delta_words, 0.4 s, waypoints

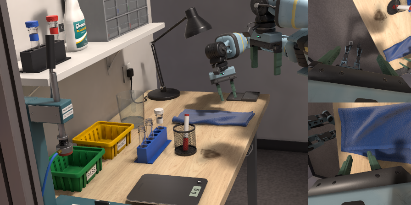R 273 617 1854, 21 97 -15, -97 22 7, 45. L 337 387 1434, 0 100 0, -40 0 92, 110. Camera 702, -3 32 95, 100 8 0

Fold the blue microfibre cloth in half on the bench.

R left 91 down 1 away 23 tipaway 7 cw 27 tipleft 3 L right 0
